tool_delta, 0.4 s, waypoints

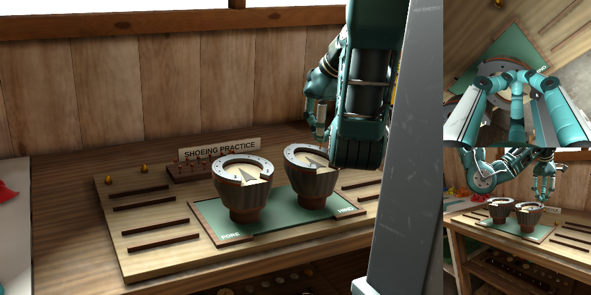R 234 370 977, 0 100 0, 65 0 -76, 0, tips 0 -7 153, 6 4 153, -7 4 153. Base. Camera 1417, 0 38 92, 100 0 0

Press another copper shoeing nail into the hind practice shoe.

R499500520500500500500t500508496i490494494m508496496 B500500500
